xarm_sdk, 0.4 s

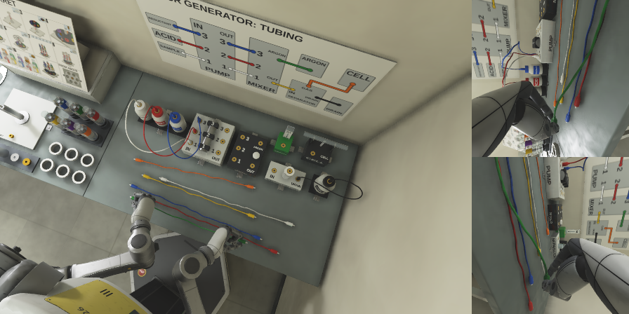R 384 -131 80, 31 -69 -65, 91 40 1, 1, tips 17 38 133, 17 62 134, 7 48 68, -11 47 60. L 279 276 79, -9 75 -65, -99 -12 -1, 0, tips 16 -38 134, 17 -61 136, 7 -48 68, -11 -47 60. Base. Camera 409 -96 1231, 19 14 -97, 58 -81 0
right.set_servo_cartesian([384.3, -130.7, 79.9, 179.4, 49.6, 113.4])
right.set_gripper_position(7)
right.move_thumb(16.6, 38.3, 133.4)
right.move_index(17.3, 62.3, 134.3)
right.move_middle(7.1, 48.4, 67.7)
right.move_ring(-10.8, 46.6, 59.7)
left.set_servo_cartesian([279.3, 276.1, 79.5, -179.5, 49.4, -82.8])
left.set_gripper_position(4)
left.move_thumb(16.5, -38.1, 134.4)
left.move_index(17.1, -61.1, 136.5)
left.move_middle(6.8, -48.5, 68.1)
left.move_ring(-10.7, -47.0, 60.1)
base.move(0.0, 0.0, 0.0)

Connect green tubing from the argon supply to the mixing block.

right.set_servo_cartesian([439.5, -122.8, 109.5, 177.0, 33.0, 115.9])
right.set_gripper_position(0)
right.move_thumb(18.6, 57.4, 126.7)
right.move_index(20.5, 44.7, 127.5)
right.move_middle(7.1, 48.3, 67.7)
right.move_ring(-10.8, 46.6, 60.5)
left.set_servo_cartesian([343.5, 239.3, 116.6, -177.3, 33.1, -85.5])
left.set_gripper_position(0)
left.move_thumb(18.5, -51.1, 130.4)
left.move_index(19.3, -47.9, 131.4)
left.move_middle(6.8, -48.1, 68.4)
left.move_ring(-10.6, -47.1, 60.1)
base.move(0.0, -0.1, 0.0)
